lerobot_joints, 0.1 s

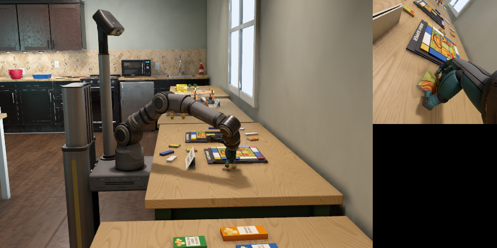R joints 36 47 -3 62 37 88 -110, 485 -209 17, -8 4 -100, 40 91 0, 33, tips 13 8 92, 13 71 93, 5 36 62. Torso joints 453. Base. Camera 256 -1680 476, 4 98 -19, 100 -4 -1
{"j1.pos": 36.4, "j2.pos": 46.5, "j3.pos": -2.7, "j4.pos": 62.1, "j5.pos": 36.6, "j6.pos": 87.6, "j7.pos": -110.0, "grip.pos": 41, "thumb_x.pos": 12.9, "thumb_y.pos": 7.7, "thumb_z.pos": 92.0, "index_x.pos": 12.9, "index_y.pos": 71.1, "index_z.pos": 93.1, "middle_x.pos": 5.1, "middle_y.pos": 36.4, "middle_z.pos": 62.3, "t1.pos": 452.6, "forward.pos": 0.0, "left.pos": 0.0, "turn_left.pos": 0.0}

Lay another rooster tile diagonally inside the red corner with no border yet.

{"j1.pos": 36.4, "j2.pos": 47.9, "j3.pos": -2.5, "j4.pos": 62.1, "j5.pos": 36.2, "j6.pos": 87.0, "j7.pos": -111.6, "grip.pos": 41, "thumb_x.pos": 12.1, "thumb_y.pos": 7.4, "thumb_z.pos": 92.1, "index_x.pos": 13.0, "index_y.pos": 70.6, "index_z.pos": 92.8, "middle_x.pos": 5.1, "middle_y.pos": 36.8, "middle_z.pos": 61.9, "t1.pos": 452.6, "forward.pos": 0.0, "left.pos": 0.0, "turn_left.pos": 0.0}
